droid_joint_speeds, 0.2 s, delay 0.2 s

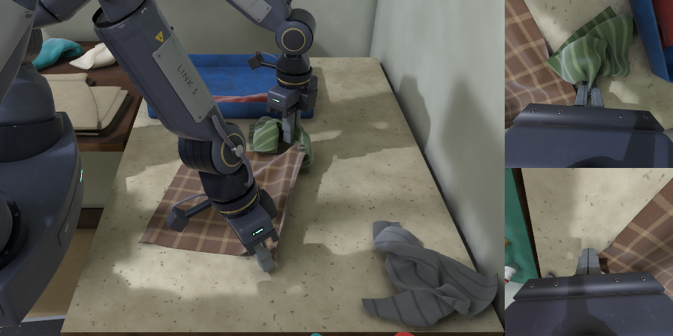R joints -29 47 -27 114 -39 9 29, 482 -155 24, 32 -4 -95, -29 95 -14, 1. L joints -2 56 -1 74 -25 53 -27, 580 183 33, 0 1 -100, 70 71 0, 5. Torso joints 489. Base. Camera 398 -712 611, 9 80 -59, 99 -11 0

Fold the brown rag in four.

[0.22, 0.00, 0.30, -0.18, 0.04, 0.34, -0.28, 1.00, 0.07, 0.00, 0.13, 0.02, -0.14, 0.01, -0.55, 1.00, 0.000, 0.000, 0.000, 0.00]
